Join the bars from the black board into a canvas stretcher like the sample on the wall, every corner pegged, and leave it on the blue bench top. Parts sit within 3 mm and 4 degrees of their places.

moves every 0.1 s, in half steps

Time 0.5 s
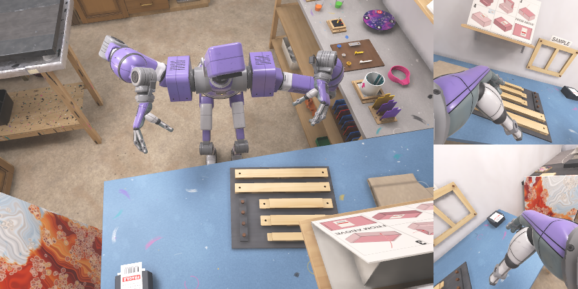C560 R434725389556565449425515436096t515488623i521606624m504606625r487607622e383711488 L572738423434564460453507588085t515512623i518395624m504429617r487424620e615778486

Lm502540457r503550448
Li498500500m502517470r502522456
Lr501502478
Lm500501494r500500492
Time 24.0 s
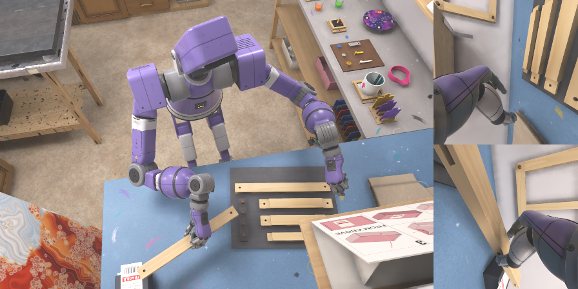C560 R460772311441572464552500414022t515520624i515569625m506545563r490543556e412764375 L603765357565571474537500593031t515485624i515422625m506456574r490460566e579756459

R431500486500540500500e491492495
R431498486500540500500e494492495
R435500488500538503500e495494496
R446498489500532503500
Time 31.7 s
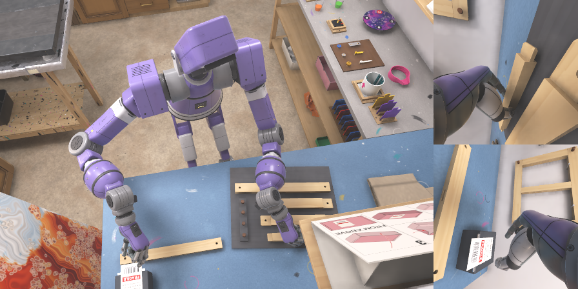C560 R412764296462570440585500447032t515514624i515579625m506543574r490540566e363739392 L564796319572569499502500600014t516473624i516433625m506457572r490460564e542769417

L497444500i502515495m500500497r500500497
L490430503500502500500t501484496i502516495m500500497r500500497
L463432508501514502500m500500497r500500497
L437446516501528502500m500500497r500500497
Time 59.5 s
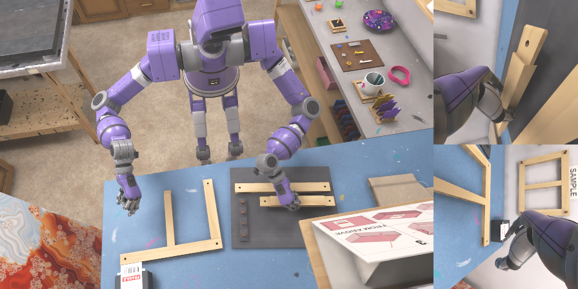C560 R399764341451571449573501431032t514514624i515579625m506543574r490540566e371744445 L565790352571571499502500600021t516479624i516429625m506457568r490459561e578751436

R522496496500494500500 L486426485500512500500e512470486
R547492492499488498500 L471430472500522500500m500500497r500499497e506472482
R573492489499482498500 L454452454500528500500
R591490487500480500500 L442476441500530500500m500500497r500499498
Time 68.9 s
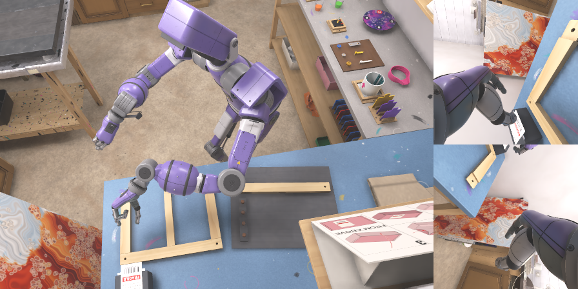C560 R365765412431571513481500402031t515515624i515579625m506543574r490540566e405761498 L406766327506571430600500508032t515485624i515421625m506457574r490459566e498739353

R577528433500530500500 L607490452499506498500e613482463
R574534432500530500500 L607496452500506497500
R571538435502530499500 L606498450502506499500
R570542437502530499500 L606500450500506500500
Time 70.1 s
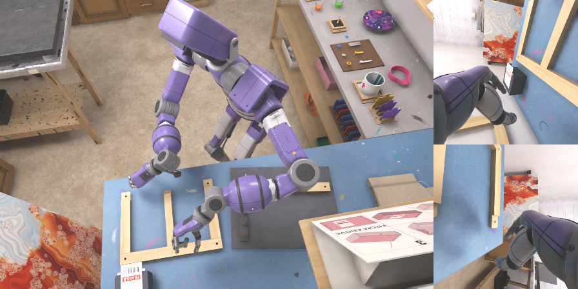C560 R399787381447572546435500424031t515515624i515579625m506543574r490540566e430763451 L458764302499571429600500498032t515485624i515421625m506457574r490459566e555721349

L500500500
hold
B498501503
B492504511
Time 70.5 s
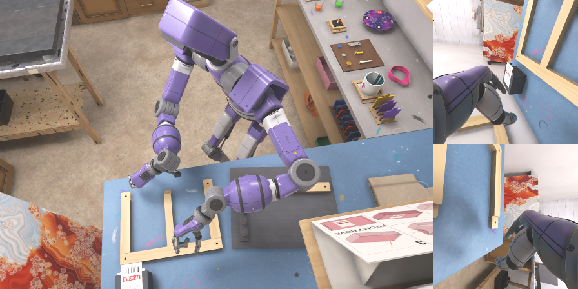C560 R400787381447572545436500424031t515515624i515579625m506543574r490540566e431764451 L459764302499571429600500499032t515485624i515421625m506457574r490459566e556721350

B483509523
B474514536
B465519548
B457522558
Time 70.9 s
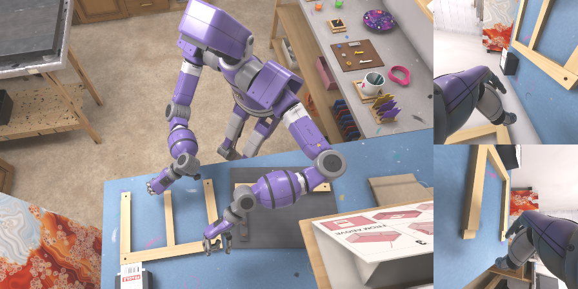C560 R423787372443572539445501417031t515515624i515579625m506543574r490540566e443764446 L491764300507571430600500510032t515485624i515421625m506457574r490459566e577721357

B451524566
B446526573
B443528578
B441529580
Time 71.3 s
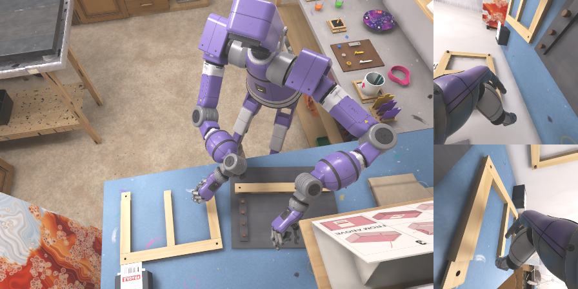C560 R471787363435572526464501407031t515515624i515579625m506543574r490540566e473764440 L553764307522571433595500531032t515485624i515421625m506457574r490459566e623721380

R501498502 B441528579
B441528579
B445527575
B448526572
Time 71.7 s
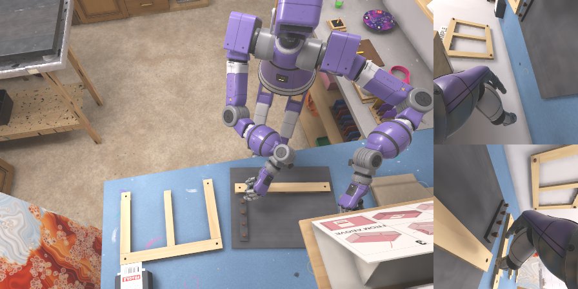C560 R521787365431572510485500401031t515515624i515579625m506543574r490540566e506763440 L613764329536571439586500551032t515485624i515421625m506457574r490459566e665721416

B454523563
B461519553
B469516543
B478512531
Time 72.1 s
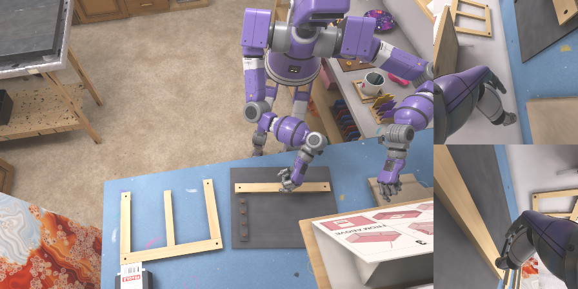C560 R553787372430572500500500400031t515515624i515579625m506543574r490540566e529763445 L649764350545571445577500563032t515485624i515421625m506457574r490459566e690721447

R498502497500500500500 B487507519
hold
hold
hold
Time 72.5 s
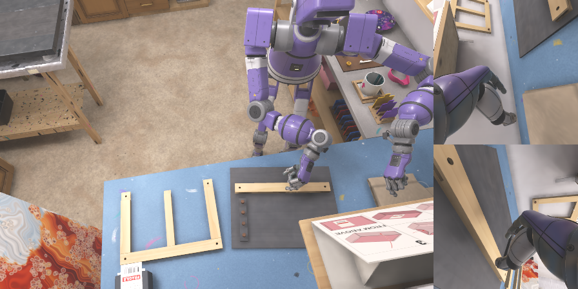C560 R556787373430572499502500400031t515515624i515579625m506543574r490540566e533764446 L654764353546571446576500565032t515485624i515421625m506457574r490459566e694721453

hold
hold
hold
hold
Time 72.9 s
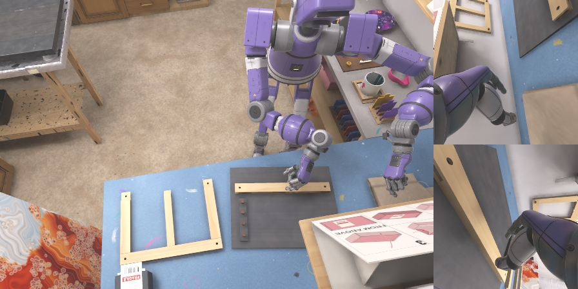C560 R557787373430572499502500400031t515515624i515579625m506543574r490540566e533764446 L654764353546571446576500565032t515485624i515421625m506457574r490459566e694721453

R495514494500502500500e495494494
R490528487500504500500e491488489
R489536486500506500500e490488487
R490538487e490488487
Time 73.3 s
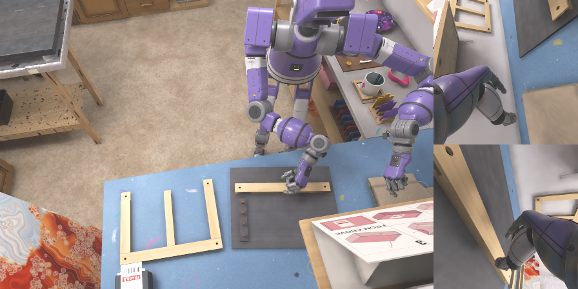C560 R555793371430572501499500400031t515515624i515579625m506543574r490540566e532762444 L654764353546571446576500565032t515485624i515421625m506457574r490459566e694721453

R495536494e491490492
R498532497e492490493
R500528500e495494494
R500520500t500503500i500497500e495496494
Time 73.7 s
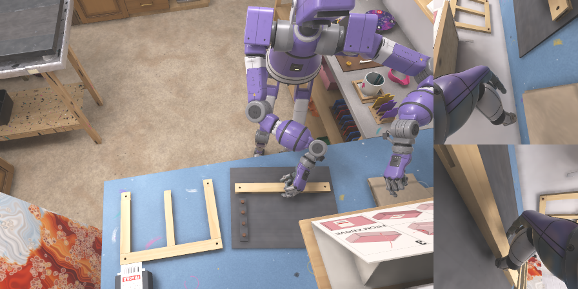C560 R554799370430572501499500400031t515515624i515579625m506543574r490540566e531760443 L654764353546571446576500565032t515485624i515421625m506457574r490459566e694721453

R500510500t500505500i500495500e495494494
Re495494494
Rt500504500i500495500
Rt500499500i500495500
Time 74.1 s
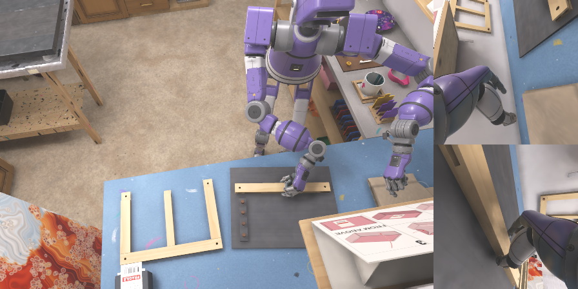C560 R554800370430572501499500400024t515519624i515573625m506543574r490540566e530759442 L654764353546571446576500565032t515485624i515421625m506457574r490459566e694721453

R500500500i500495500
Ri500495500
R500500500500502500500t501505499i501496499
R500490500t501509499i501494498m500500497r500500497
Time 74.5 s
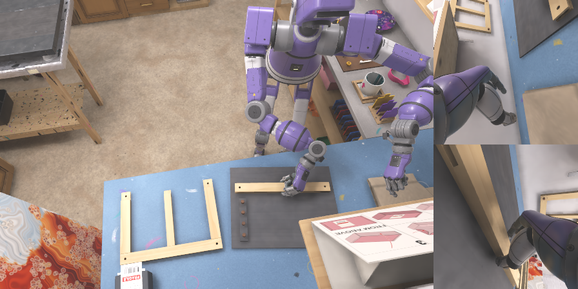C560 R554800370430572501498500400023t515518624i515570625m506543574r490540566e530759442 L654764353546571446576500565032t515485624i515421625m506457574r490459566e694721453

R500480500e491486489
R500470500t500508499i501493499m500500497r500500497e484478482
R500460500t500508499i501492499m500500497r500500497e485478484
R498440501500498500500t500510499i501490498m500500497e483478485
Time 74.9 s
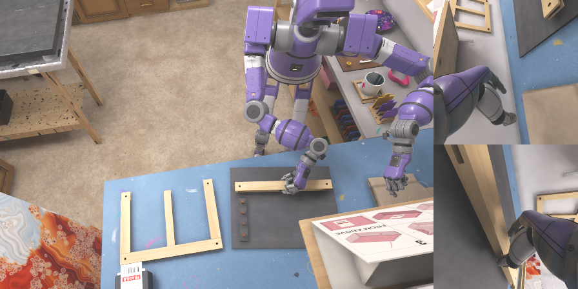C560 R554793370430572501499500400022t515520624i516570625m506543569r490540561e528756439 L654764353546571446576500565032t515485624i515421625m506457574r490459566e694721453

R490424500500494500500t500512498i501488497m500500497r500500497
R458428498500486500500t500513498i501487497m500500497r500500497
R425442498500476500500t500515497i501485496m500500497
R396462497500470500500t501517497i502484496m500500497r500501498
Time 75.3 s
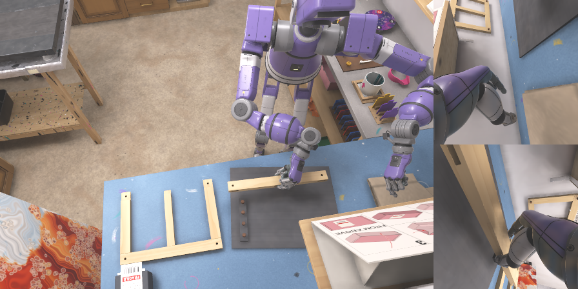C560 R544779370431572491512499401021t515520624i515569625m506544565r491540558e515752438 L654764353546571446576500565032t515485624i515421625m506457574r490459566e694721453

R385480499500470500500
R382494498500470500500m500501498r499501499
R384498497500470500500r499501499
R381500497500470500500
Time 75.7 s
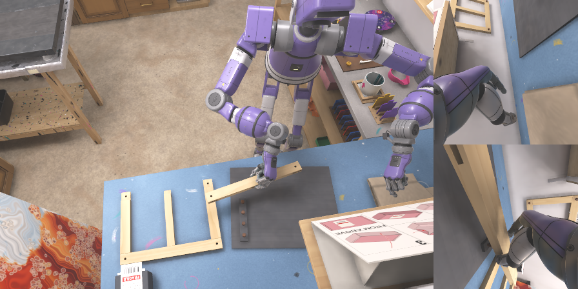C560 R520778369435572476534500406021t515521624i515569625m506544563r490542557e489750449 L654764353546571446576500565032t515485624i515421625m506457574r490459566e694721453

R384498497500470500500
R402500498500474500500t500516496i502485496r500501499
R428500498500480500500
R462500500
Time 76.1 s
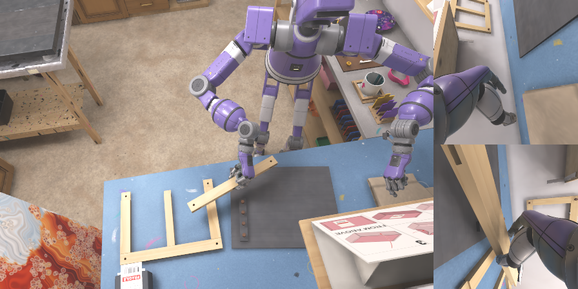C560 R501778369439572466549500413021t515521624i515569625m506544563r490543556e472745463 L654764353546571446576500565032t515485624i515421625m506457574r490459566e694721453

R487498500
hold
hold
B503499496
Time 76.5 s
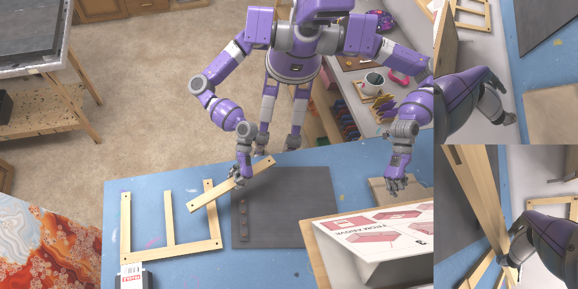C560 R501778369440572466549500413021t515521624i515569625m506544563r490543556e471744464 L654764353546571446576500565032t515485624i515421625m506457574r490459566e694721453

B509495484
B519490467
B528485451
B536480438
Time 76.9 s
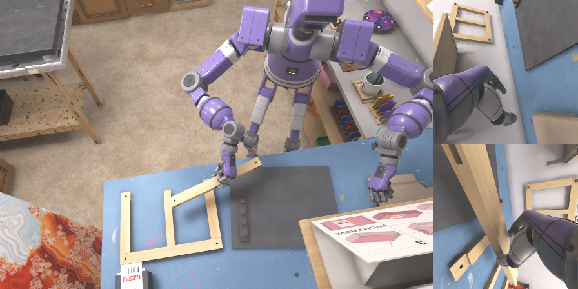C560 R481777370436572472539500408021t515521624i515569625m506544563r490543556e462744467 L631764339540571442582500557032t515485624i515421625m506457574r490459566e685721438

B539478432
B539478431
B537479433
B533481441
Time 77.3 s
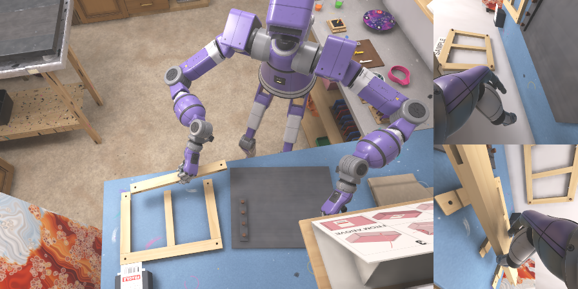C560 R443778378432572485521500402021t515521624i515569625m506544563r490543556e444744477 L584764318528571435592500540032t515485624i515421625m506457574r490459566e656721405

B527485453
B517491470
B507496486
hold
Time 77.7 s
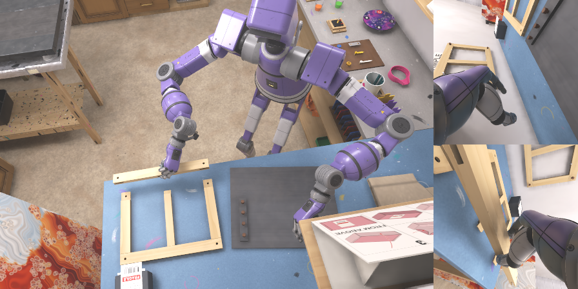C560 R428778383431572491513500401021t515521624i515569625m506544563r490543556e436744483 L565764312523571433595499533032t515485624i515421625m506457574r490459566e640721390

hold
hold
hold
hold
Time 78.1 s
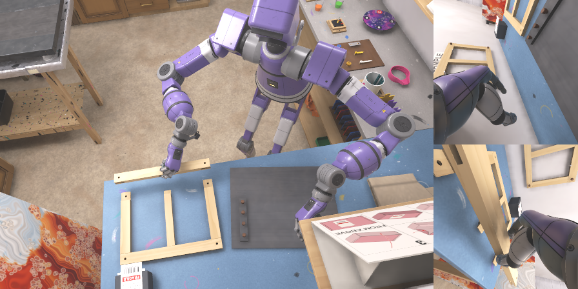C560 R429778383431572491513500401021t515521624i515569625m506544563r490543556e436744483 L566764313523571433595500533032t515485624i515421625m506457574r490459566e640721391

hold
hold
R500520500
R498544501
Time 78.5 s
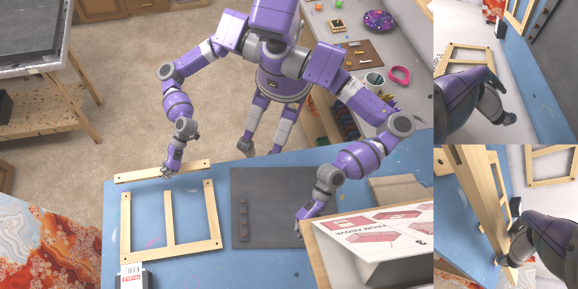C560 R429780383431572491513500401021t515521624i515569625m506544563r490543556e436745483 L566764313523571433595500533032t515485624i515421625m506457574r490459566e640721391

R500568503
R500580503
R501574502
R501560502
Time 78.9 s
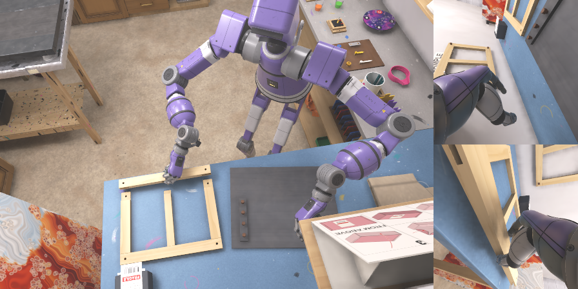C560 R429795384431572491513500401021t515521624i515569625m506544563r490543556e440751484 L566764313523571433595500533032t515485624i515421625m506457574r490459566e640721391

R500544500
R500532500
R500522500
R501514502t501512498i501489498
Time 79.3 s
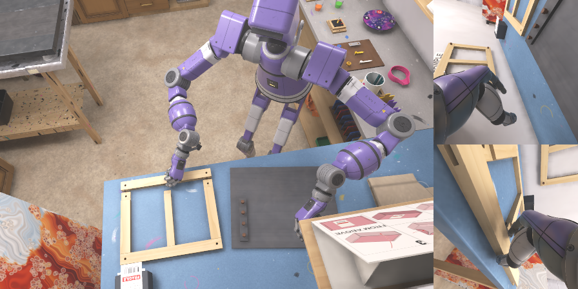C560 R429802384431572491513500401021t515521624i515569625m506544563r490543556e442754484 L566764313523571433595500533032t515485624i515421625m506457574r490459566e640721391

Rt500504499i500496499
Rt500499500i500501500
R500500500t500499500
Rt500498500i500501500
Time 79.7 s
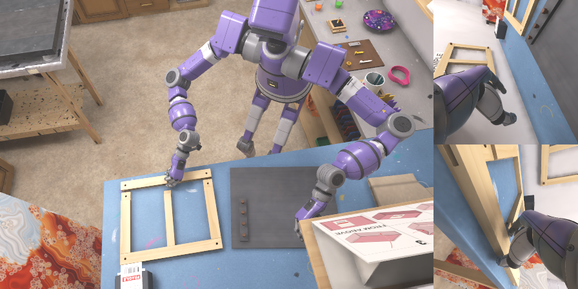C560 R429802384431572491513500401024t515519624i515572625m506544563r490543556e442754484 L566764313523571433595500533032t515485624i515421625m506457574r490459566e640721391

Rt500498500i500502500
Rt500495500i500506500m500500502r500499502
Rt500496500i500506500m500499506r500499505
Rt501498500m500498507r500499505
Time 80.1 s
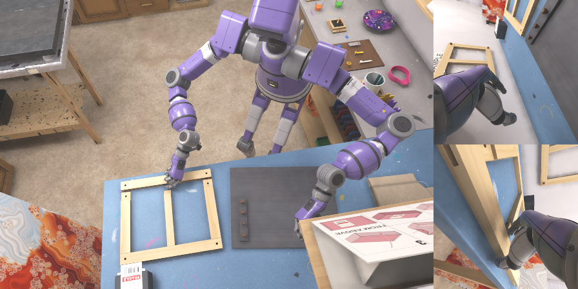C560 R429802384431572491513500401031t514515624i515577625m506544567r490542559e442754484 L566764313523571433595500533032t515485624i515421625m506457574r490459566e640721391

Rm500499507r500499506
R503500500m500500505r500499505
R517500502r500499504
R534498504m500501502
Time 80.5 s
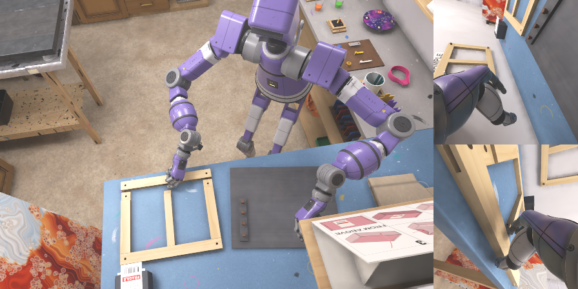C560 R431802384431572490513500401031t515515624i515578625m506543573r490540565e442754484 L566764313523571433595500533032t515485624i515421625m506457574r490459566e640721391

R543498507e503504498
R541498506
R524498504r500500501
hold
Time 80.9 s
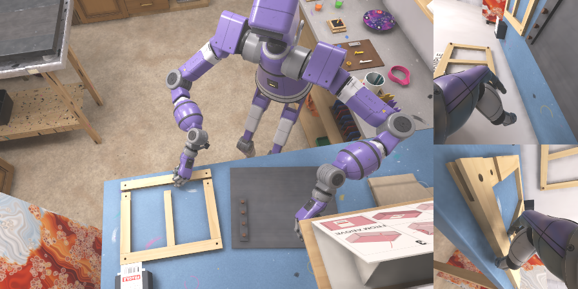C560 R438802385431572490513500401031t515515624i515578625m506544574r490540566e443756484 L566764313523571433595500533032t515485624i515421625m506457574r490459566e640721391

hold
Rt500503500i500497500
Rt500505500i500495500
hold
Rt500504500i500495500
